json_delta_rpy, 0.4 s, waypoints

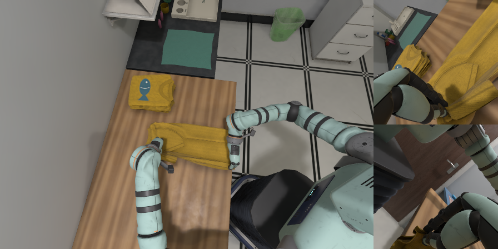R 359 42 54, -24 31 -92, -56 73 39, 0, tips 11 28 104, 18 38 104, 3 38 105. L 608 225 138, -2 16 -99, -60 79 14, 0, tips 11 -34 104, 18 -40 105, 4 -42 105. Base. Camera 404 269 901, 25 -25 -93, -71 -71 0

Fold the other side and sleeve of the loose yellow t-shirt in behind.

{"right": {"position": {"x": 3.4, "y": -5.0, "z": 0.4}, "rotation": {"roll": 1.9, "pitch": 1.7, "yaw": 0.1}, "thumb": {"thumb_x": 6.9, "thumb_y": 39.7, "thumb_z": -24.0}, "index": {"index_x": -5.4, "index_y": -26.0, "index_z": -18.0}, "middle": {"middle_x": 1.8, "middle_y": -13.2, "middle_z": -9.0}}, "left": {"position": {"x": 11.1, "y": -12.5, "z": 3.3}, "rotation": {"roll": 0.2, "pitch": -0.2, "yaw": 0.0}, "thumb": {"thumb_x": 7.9, "thumb_y": -38.8, "thumb_z": -25.8}, "index": {"index_x": -3.5, "index_y": 25.0, "index_z": -16.3}, "middle": {"middle_x": 0.9, "middle_y": 14.0, "middle_z": -8.6}}, "base": {"forward": -0.4, "left": -0.3, "turn_left": 0.0}}
